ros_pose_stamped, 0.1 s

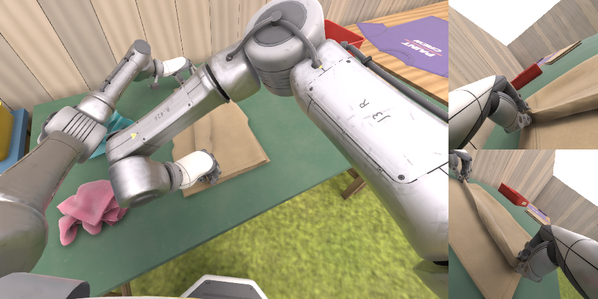R 431 89 35, 20 -19 -96, 69 -66 28, 0, tips 16 38 134, 25 53 135, 7 54 136, -11 51 132. L 862 201 36, 31 -42 -85, -50 69 -52, 2, tips 16 -36 135, 25 -53 135, 5 -55 136, -11 -52 132. Base. Head 6 52. Camera 131 10 541, 62 6 -79, 10 -100 0
right_pose: {position: {x: 0.4309, y: 0.0890, z: 0.0350}, orientation: {x: 0.910, y: 0.389, z: 0.057, w: 0.127}}
right_gripper: {position: 0.0000}
right_thumb: {thumb_x: 0.0165, thumb_y: 0.0379, thumb_z: 0.1341}
right_index: {index_x: 0.0249, index_y: 0.0530, index_z: 0.1354}
right_middle: {middle_x: 0.0069, middle_y: 0.0543, middle_z: 0.1357}
right_ring: {ring_x: -0.0111, ring_y: 0.0508, ring_z: 0.1316}
left_pose: {position: {x: 0.8615, y: 0.2013, z: 0.0364}, orientation: {x: -0.300, y: 0.915, z: -0.258, w: 0.084}}
left_gripper: {position: 0.0021}
left_thumb: {thumb_x: 0.0160, thumb_y: -0.0356, thumb_z: 0.1347}
left_index: {index_x: 0.0246, index_y: -0.0529, index_z: 0.1353}
left_middle: {middle_x: 0.0054, middle_y: -0.0549, middle_z: 0.1365}
left_ring: {ring_x: -0.0110, ring_y: -0.0516, ring_z: 0.1318}
base: {forward: 0.0000, left: 0.0000, turn_left: 0.000}
head: {pan: 0.099, tilt: 0.900}

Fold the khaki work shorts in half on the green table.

right_pose: {position: {x: 0.4299, y: 0.0897, z: 0.0351}, orientation: {x: 0.910, y: 0.390, z: 0.057, w: 0.126}}
right_thumb: {thumb_x: 0.0185, thumb_y: 0.0629, thumb_z: 0.1241}
right_index: {index_x: 0.0219, index_y: 0.0410, index_z: 0.1294}
right_middle: {middle_x: 0.0059, middle_y: 0.0494, middle_z: 0.1317}
right_ring: {ring_x: -0.0111, ring_y: 0.0568, ring_z: 0.1326}
left_pose: {position: {x: 0.8604, y: 0.2030, z: 0.0366}, orientation: {x: -0.300, y: 0.914, z: -0.258, w: 0.084}}
left_gripper: {position: 0.0000}
left_thumb: {thumb_x: 0.0190, thumb_y: -0.0636, thumb_z: 0.1238}
left_index: {index_x: 0.0216, index_y: -0.0409, index_z: 0.1303}
left_middle: {middle_x: 0.0064, middle_y: -0.0499, middle_z: 0.1325}
left_ring: {ring_x: -0.0120, ring_y: -0.0566, ring_z: 0.1328}
base: {forward: 0.0000, left: 0.0001, turn_left: 0.000}
